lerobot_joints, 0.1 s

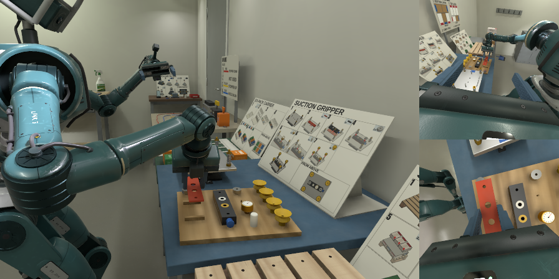R joints -5 68 7 113 -87 82 -52, 377 -343 86, 15 45 -88, 95 -32 -1, 35. L joints 51 38 -19 98 -55 85 -53, 434 125 351, -15 -96 -22, -97 18 -14, 110. Torso joints 405. Base. Camera 106 -963 386, 44 86 -26, 89 -45 1
{"right_j1.pos": -4.9, "right_j2.pos": 68.2, "right_j3.pos": 6.6, "right_j4.pos": 113.3, "right_j5.pos": -87.3, "right_j6.pos": 82.2, "right_j7.pos": -51.6, "right_grip.pos": 32, "left_j1.pos": 51.3, "left_j2.pos": 38.2, "left_j3.pos": -18.7, "left_j4.pos": 98.1, "left_j5.pos": -54.6, "left_j6.pos": 85.4, "left_j7.pos": -52.7, "left_grip.pos": 100, "t1.pos": 405.0, "forward.pos": 0.0, "left.pos": 0.0, "turn_left.pos": 0.0}

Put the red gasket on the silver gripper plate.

{"right_j1.pos": 12.0, "right_j2.pos": 67.0, "right_j3.pos": -3.8, "right_j4.pos": 114.1, "right_j5.pos": -87.0, "right_j6.pos": 87.3, "right_j7.pos": -44.6, "right_grip.pos": 27, "left_j1.pos": 51.3, "left_j2.pos": 38.1, "left_j3.pos": -18.7, "left_j4.pos": 98.0, "left_j5.pos": -54.7, "left_j6.pos": 85.4, "left_j7.pos": -52.7, "left_grip.pos": 100, "t1.pos": 405.0, "forward.pos": -0.2, "left.pos": -0.1, "turn_left.pos": 0.0}
